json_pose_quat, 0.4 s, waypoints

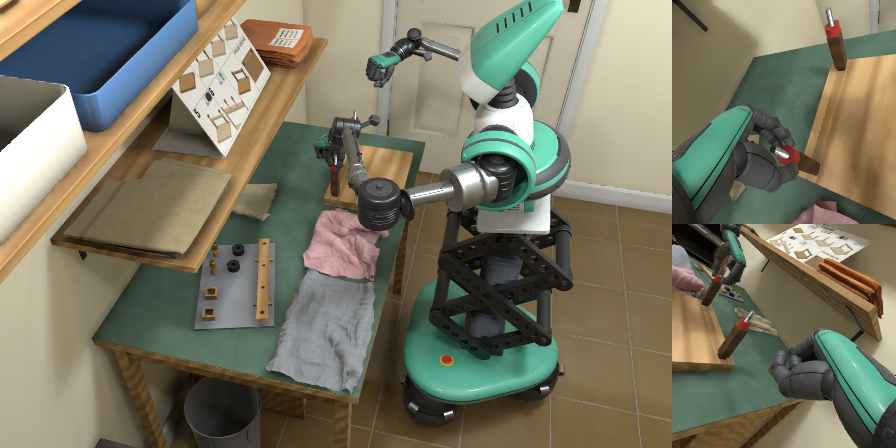R 477 -417 163, 31 41 -86, 53 68 51, 0, tips 35 65 102, 20 42 64, 5 40 64, -10 38 59, -22 37 55. L 503 1 143, -6 -3 -100, -70 71 2, 19, tips 15 -29 125, 24 -62 126, 6 -63 124, -10 -43 56, -21 -41 52. Base. Camera 133 1469 1286, 18 -72 -67, -97 -25 0
{"right": {"position": [0.477, -0.417, 0.163], "rotation": [0.083, 0.312, 0.912, 0.252], "gripper": 0.000, "thumb": [0.035, 0.065, 0.102], "index": [0.020, 0.042, 0.064], "middle": [0.005, 0.040, 0.064], "ring": [-0.010, 0.038, 0.059], "little": [-0.022, 0.037, 0.055]}, "left": {"position": [0.503, 0.001, 0.143], "rotation": [0.032, 0.380, -0.924, 0.001], "gripper": 0.019, "thumb": [0.015, -0.029, 0.125], "index": [0.024, -0.062, 0.126], "middle": [0.006, -0.063, 0.124], "ring": [-0.010, -0.043, 0.056], "little": [-0.021, -0.041, 0.052]}, "base": [0.000, 0.000, 0.000]}

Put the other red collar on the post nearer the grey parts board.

{"right": {"thumb": [0.035, 0.065, 0.103], "ring": [-0.009, 0.037, 0.059], "little": [-0.021, 0.037, 0.055]}, "left": {"gripper": 0.026, "thumb": [0.015, -0.025, 0.125], "index": [0.025, -0.066, 0.126], "middle": [0.006, -0.067, 0.125]}}
